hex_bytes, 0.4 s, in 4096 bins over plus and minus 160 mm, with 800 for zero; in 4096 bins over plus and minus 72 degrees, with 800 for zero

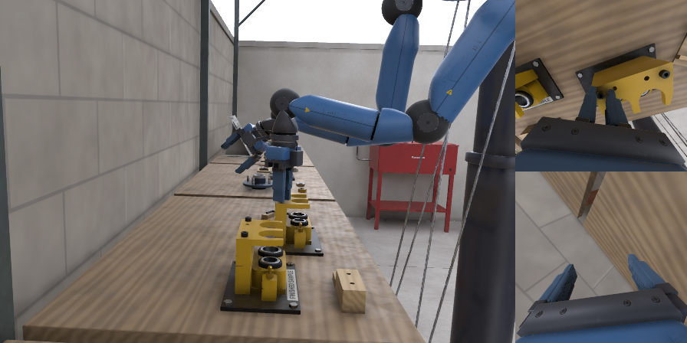R -78 178 1476, -71 66 24, 50 71 -49, 94. L 66 220 1075, 0 100 0, 54 1 84, 20. Base. Camera 348, 0 15 99, 100 -3 0

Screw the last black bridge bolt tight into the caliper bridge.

80080080080080080000A7FE8038057FF7FF7E4FFF800800800
